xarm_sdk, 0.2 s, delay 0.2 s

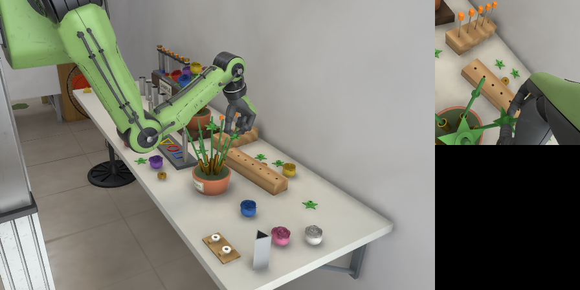R 489 -147 1011, -29 -11 -95, 93 20 -31, 7, tips 18 31 107, 18 61 108, 6 44 63, -10 43 56. Base. Camera -121 -960 1492, 50 74 -45, 83 -55 2
arm.set_servo_cartesian([489.3, -146.8, 1011.2, -162.2, 2.6, 102.7])
arm.set_gripper_position(60)
arm.move_thumb(17.9, 31.1, 106.7)
arm.move_index(17.9, 61.4, 108.0)
arm.move_middle(6.4, 44.4, 62.8)
arm.move_ring(-10.2, 42.6, 55.5)
base.move(0.0, 0.0, 0.0)

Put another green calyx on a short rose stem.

arm.set_servo_cartesian([487.9, -148.3, 1009.7, -162.2, 2.6, 102.2])
arm.set_gripper_position(0)
arm.move_thumb(17.7, 36.5, 103.3)
arm.move_index(18.9, 54.8, 104.7)
arm.move_middle(6.4, 44.3, 63.3)
arm.move_ring(-10.1, 42.1, 56.2)
